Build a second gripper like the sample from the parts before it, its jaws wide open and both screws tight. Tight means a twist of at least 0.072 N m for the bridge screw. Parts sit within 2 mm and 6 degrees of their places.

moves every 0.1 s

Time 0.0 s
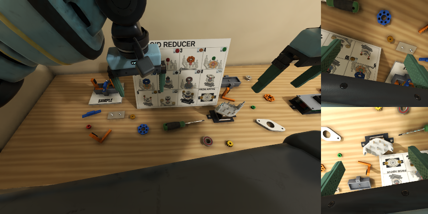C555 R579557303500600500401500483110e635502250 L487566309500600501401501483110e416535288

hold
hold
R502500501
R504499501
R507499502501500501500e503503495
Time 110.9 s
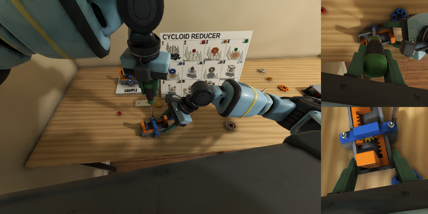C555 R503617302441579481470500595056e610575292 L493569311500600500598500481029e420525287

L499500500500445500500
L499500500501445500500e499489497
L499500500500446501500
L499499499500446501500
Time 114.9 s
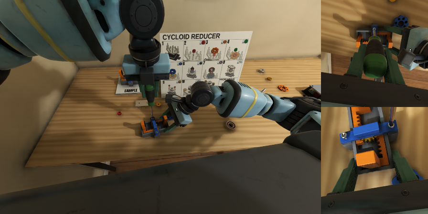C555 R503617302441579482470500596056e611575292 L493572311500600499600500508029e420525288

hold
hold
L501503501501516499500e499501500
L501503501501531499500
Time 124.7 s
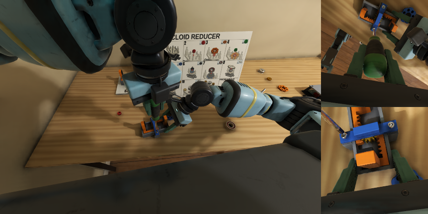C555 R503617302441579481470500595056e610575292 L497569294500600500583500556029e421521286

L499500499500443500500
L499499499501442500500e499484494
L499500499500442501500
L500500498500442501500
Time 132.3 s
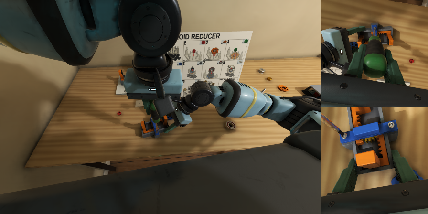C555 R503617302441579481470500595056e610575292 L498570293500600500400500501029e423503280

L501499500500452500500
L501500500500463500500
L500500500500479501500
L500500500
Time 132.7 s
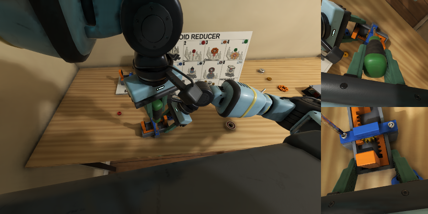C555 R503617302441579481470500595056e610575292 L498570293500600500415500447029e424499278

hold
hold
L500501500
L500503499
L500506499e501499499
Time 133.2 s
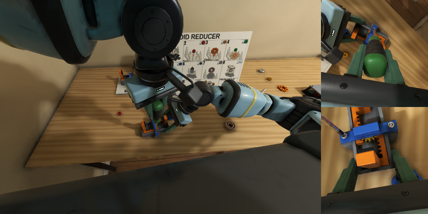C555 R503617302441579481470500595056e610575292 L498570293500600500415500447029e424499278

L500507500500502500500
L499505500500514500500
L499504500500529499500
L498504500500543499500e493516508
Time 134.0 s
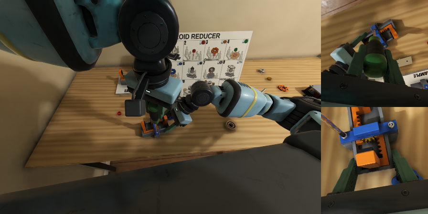C555 R503617302441579481470500595056e610575292 L497571293500600499417500556029e422508282

L499503502500559499500
L499504502500559499500e498516506
L499503502500558499500
L500504502501558499500
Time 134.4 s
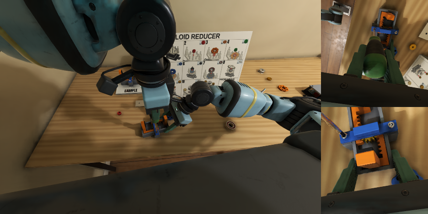C555 R503617302441579481470500595056e610575292 L497571293500600499489501599029e420515285

L500503503501559499500e500515505
L500503503500558499500
L501503503500558499500
L501503502501558499500e502513504
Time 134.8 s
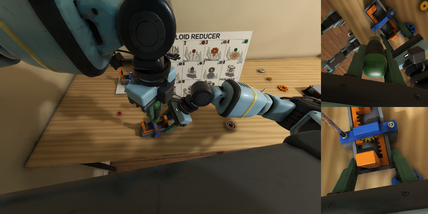C555 R503617302441579481470500595056e610575292 L497572294500600499569501572029e421522287

L501503502501558499500
L501503501501558499500
L502503501501559499500e501512503
L502503501501559499500
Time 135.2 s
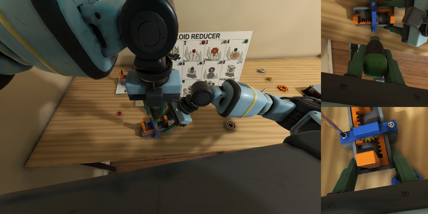C555 R503617302441579481470500595056e610575292 L498571294500600499600500504029e422526288

L501503501500558499500e500512502
L501503501500558499500
L501503500501557499500e502510502
L501503500501549499500
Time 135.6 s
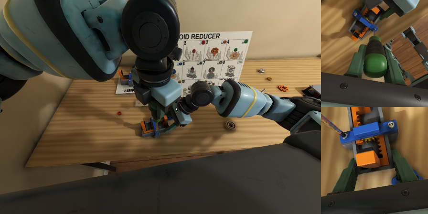C555 R503617302441579481470500595056e610575292 L498572294500600499561500421029e423530289

L500503500501537499500
L500503501501521499500
L500503501501508500500
hold
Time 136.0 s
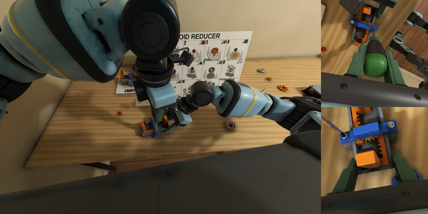C555 R503617302441579481470500595056e610575292 L498572294500600499538500408029e423532290

hold
L500499501
L500495502501497499500
L500494502501485499500e498490498
L499495501501471500500
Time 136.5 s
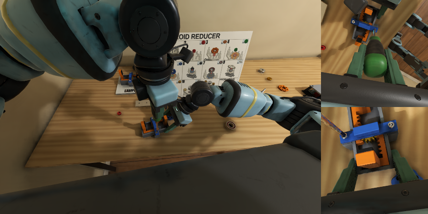C555 R503617302441579481470500595056e610575292 L499570294500600500547500412029e423531289

L499497500500457500500
L499499501500448500500
L499500501500444500500e498488497
L499500500500442501500
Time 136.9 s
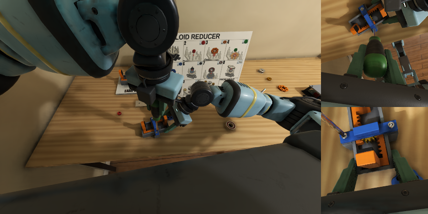C555 R503617302441579481470500595056e610575292 L498570294500600500590500456029e422527288

L498499500500442501500
L498500500500442500500e496488496
L498500500500442500500
L499500499500443500500
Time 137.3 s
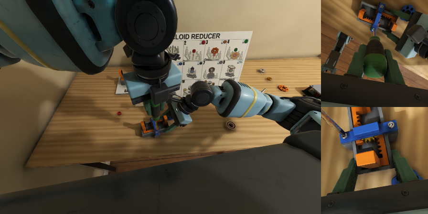C555 R503617302441579481470500595056e610575292 L497570294500600500586500551029e421521287

L499499499500443500500e499485495
L499499499500442501500
L500500498500442501500
L500500498500443500500e500486495
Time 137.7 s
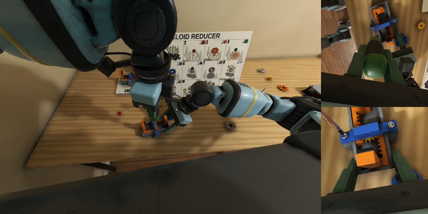C555 R503617302441579481470500595056e610575292 L497569294500600500527500596029e421516285

L500500498500443500500
L500499499500442501500e502482493
L501500499500442501500
L501499499501442500500
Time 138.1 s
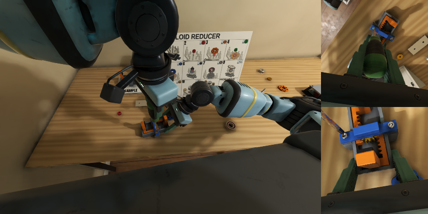C555 R503617302441579481470500595056e610575292 L497570293500600500444500583029e421509282

L501500499501442500500e502483492
L501500499500442500500
L502500499500443500500e506481491
L501499500500444500500
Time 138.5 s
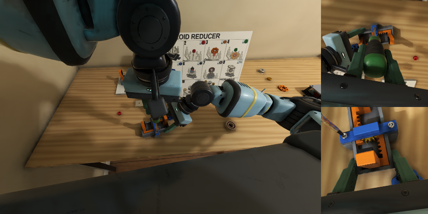C555 R503617302441579481470500595056e610575292 L498570293500600500400500500029e423501279

L501499501500452501500e503494497
L501500501500463500500
L501500500500479500500
hold
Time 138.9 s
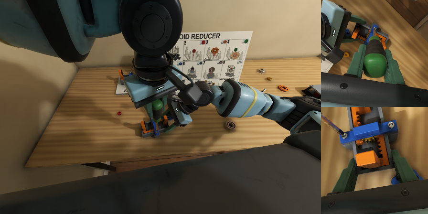C555 R503617302441579481469500595056e610575292 L498569293500600500415500447029e424499277

hold
L500500500500500500500
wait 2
L500502500
L500504499
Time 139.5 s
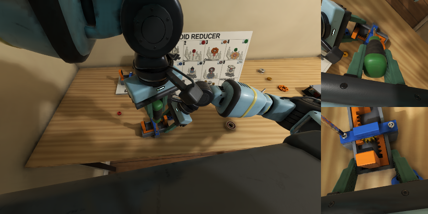C555 R503617302441579481470500595056e610575292 L498570293500600500416500446029e424499277

L500506499
L500507500500502500500
L499505500500514500500
L499504500500529499500
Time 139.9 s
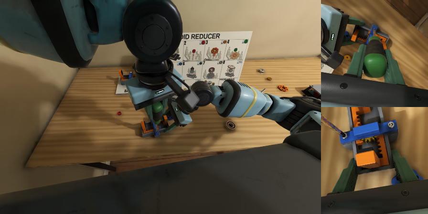C555 R503617302441579481470500595056e610575292 L498571293500600500409500459029e424500278

L498504500500544499500
L498504500500554499500e495517508
L498504501500558500500e495518508
L499504501500558500500e496519508
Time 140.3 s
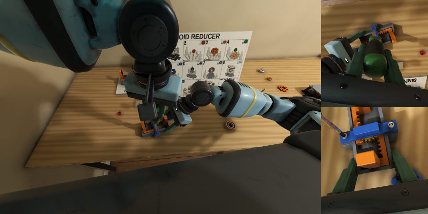C555 R503617302441579481470500595056e610575292 L498572293500600500407500536029e422507282

L498504502500558500500e496518507
L498504502500558499500e495517506
L498504502500559499500e497517506
L499504502500559500500e499516506
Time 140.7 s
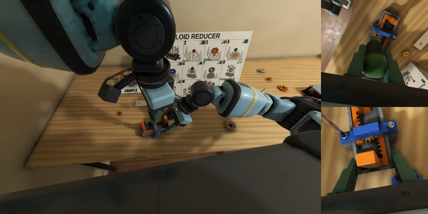C555 R503617302441579481470500595056e610575292 L497572293500600500468500595029e420514284

L500504503500558500500e499517506
L500504503500558500500e499515505
L500504502500559499500e501516505
L500504502501558499500e500514504
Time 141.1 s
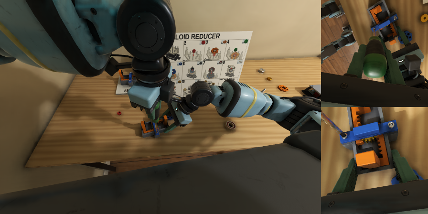C555 R503617302441579481470500595056e610575292 L497572294500600499542501591029e420520286

L501504502501558499500e501514504
L501504502500559499500e502514504
L502504502500559499500e503514504
L502504501501558499500e501512503
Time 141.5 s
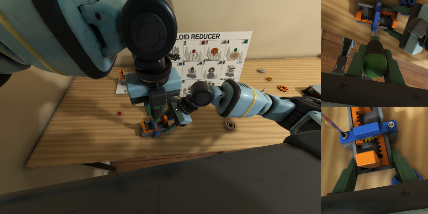C555 R503617302441579481470500595056e610575292 L498572294500600499599501515029e421525288

L502504500501558499500e501512503
L501504500500559499500e502514503
L501504501500559499500e502514503
Re500498501 L501504500500557499500e501511502
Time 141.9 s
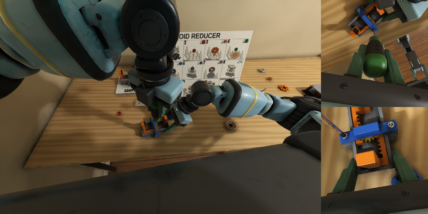C555 R503616302441579481470500595056e610574292 L498571294500600499575500434029e422529289

L501504500501549499500e500507501
L501504500501538499500
R500500500 L500504500500521499500
hold
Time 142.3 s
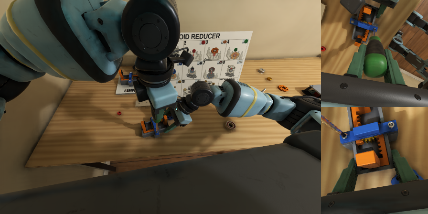C555 R503617302441579481470500595056e610574293 L498572294500600499539500408029e423532289

hold
L501504501501501500500
hold
L500504501
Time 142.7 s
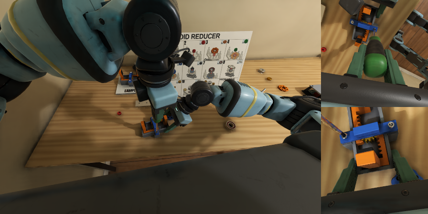C555 R503617302441579481470500595056e610574293 L499572294499600500538500408029e423532290

L500503501
L500499501
L500495501501497499500
L500494501501485499500
L499495500500471500500
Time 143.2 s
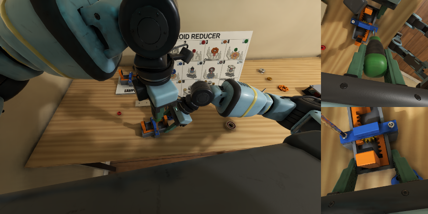C555 R503617302441579481470500595056e610574292 L499570294500600500547500412029e423531289

L499498501500457500500
L499499501500448501500e497489498
L498500501500443501500
L499499500501443500500e498488497
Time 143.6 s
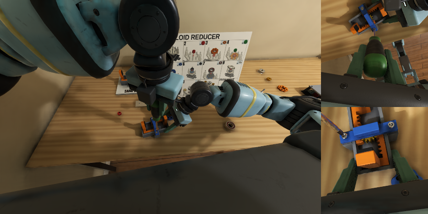C555 R503618302441579481470500595056e610574293 L498570294500600500590500456029e422528289

L498500500500443500500
L498499500500442500500e497487496
L498500500500442501500
L499499499500442501500e500486496
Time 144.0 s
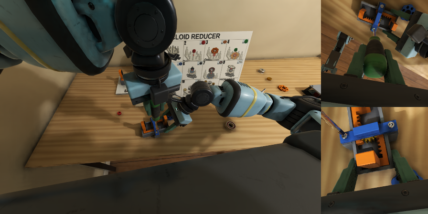C555 R503617302441579481469500595056e610574293 L497570294500600500587500550029e421522287

L499499499500442500500
L499500499500442500500e498486495
L500500498500443500500
L500500498500443501500
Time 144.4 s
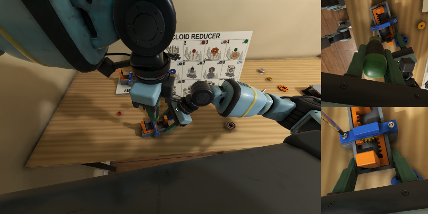C555 R503617302441579481469500595056e610574292 L497570294500600500517500599029e420516285

L500500498500442501500e502483494
L500500498500442500500
L500500499501442500500
L501500499500442501500e504483493
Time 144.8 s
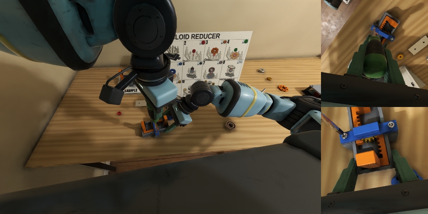C555 R503617302441579481469500595056e610574293 L497570293500600500444500583029e420510282

L502499499500443501500
L502499499500443500500e505481491
L501500500500442500500
L501500500500443500500
